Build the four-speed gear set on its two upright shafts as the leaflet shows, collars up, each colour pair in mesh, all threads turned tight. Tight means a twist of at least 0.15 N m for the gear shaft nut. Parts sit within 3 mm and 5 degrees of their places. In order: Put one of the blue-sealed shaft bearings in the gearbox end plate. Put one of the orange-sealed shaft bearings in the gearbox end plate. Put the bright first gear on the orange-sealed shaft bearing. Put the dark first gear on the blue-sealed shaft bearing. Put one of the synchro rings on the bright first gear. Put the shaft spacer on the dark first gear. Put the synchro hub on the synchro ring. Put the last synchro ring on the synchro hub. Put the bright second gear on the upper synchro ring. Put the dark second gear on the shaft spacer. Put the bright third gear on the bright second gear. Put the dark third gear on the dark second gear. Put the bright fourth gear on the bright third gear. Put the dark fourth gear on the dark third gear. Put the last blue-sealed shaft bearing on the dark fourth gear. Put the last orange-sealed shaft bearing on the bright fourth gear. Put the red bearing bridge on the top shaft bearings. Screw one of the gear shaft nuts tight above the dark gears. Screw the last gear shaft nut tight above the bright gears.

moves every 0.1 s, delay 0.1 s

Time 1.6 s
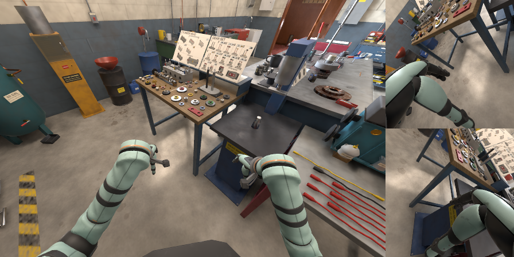C543 R547615312500600499486501599080t513490603i518589604m503590605e577623245 L461613323500600500514500401080t513510603i518411604m503411605e424614257 E492536

hold
hold
hold
L495499495499506497500
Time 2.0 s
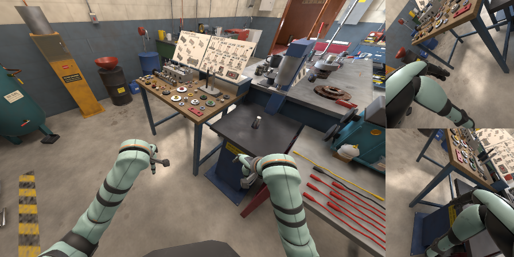C543 R547616313500600499486501599080t513490603i518589604m503590605e577624246 L461614323500600500514500401080t513510603i518411604m503411605e423615257 E492536

L491498491499513493500
L490497489499515492500
L490497488499515492500
L491497488498515492500
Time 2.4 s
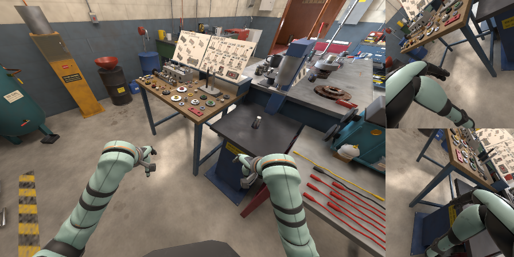C543 R548616313500600499486501599080t513490603i518589604m503590605e577624246 L457613319510599497492498400080t513510603i518411604m503411605e414614252 E492536

L491497489498515492500
L492497490499515492500
L493496490499515493500
L494495490498515493500
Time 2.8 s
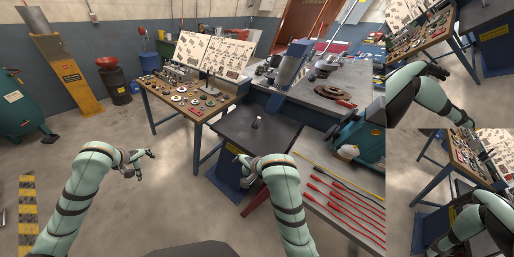C543 R548616313500600499486501599080t513490603i518589604m503590605e577624246 L454612314520598491469498405080t513510603i518411604m503411605e406613247 E492536

L495495491498515492500
L496495492498515492500
L498494492497515493500e494496501
L499492492496515494500e494494505
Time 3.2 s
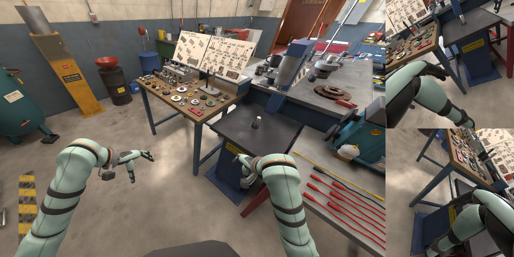C543 R548616313500600499486501599080t513490603i518589604m503590605e578624246 L453610310528594482448500415080t513510603i518411604m503411605e402612246 E492536

L501492493495515494500
L502491494495515494500
L503491494495514494500
L505490494495514494500
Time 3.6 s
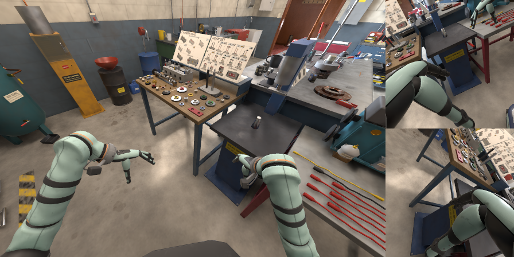C543 R548616313500600499486501599080t513490603i518589604m503590605e578624246 L454606307531590469430500429080t513510603i518411604m503411605e399607250 E492536

L505490494495514495500
L503494496497509497500
hold
hold
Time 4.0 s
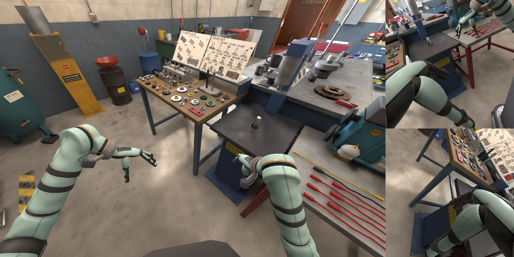C543 R548616313500600499486501599080t513490603i518589604m503590605e578624246 L455604306531587461421500439080t513510603i518411604m503411605e397604253 E492536

hold
hold
L501498499
L501498498
L501498498
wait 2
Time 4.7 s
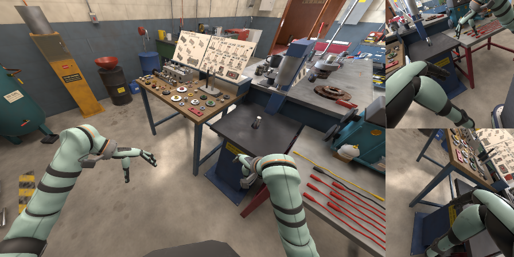C543 R548616313500600499486501599080t513490603i518589604m503590605e578624246 L455603305531587461421500439080t513510603i518411604m503411605e397604253 E492536

hold
B502502499
B505504496
B509507493
B513511491
